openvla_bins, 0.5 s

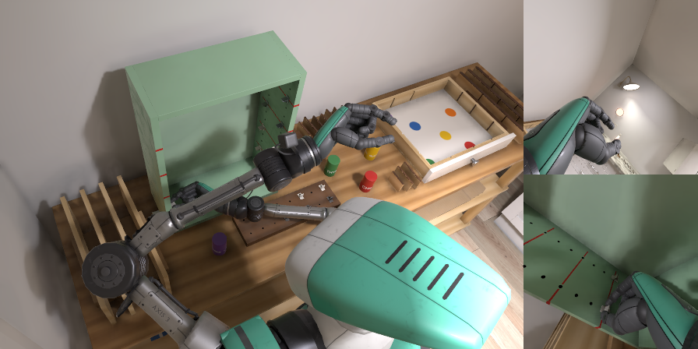R -238 80 1160, -88 34 -34, -48 -71 52, 1, tips 16 35 124, 16 58 126, 7 44 69, -10 41 61, -21 40 55. L 229 -81 762, 98 15 -13, -19 93 -31, 9, tips 15 -30 124, 15 -65 125, 7 -43 74, -10 -40 66, -22 -39 59. Base. Camera 1126, 10 -57 -81

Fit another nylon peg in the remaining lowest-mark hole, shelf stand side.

127 128 127 128 128 128 0 127 128 128 128 128 128 128 128 128 128 128 128 128 128 128 128 128 128 128 128 128 25 128 128 128 128 128 128 128 128 128 128 128 128 128 128 128 128 128 128
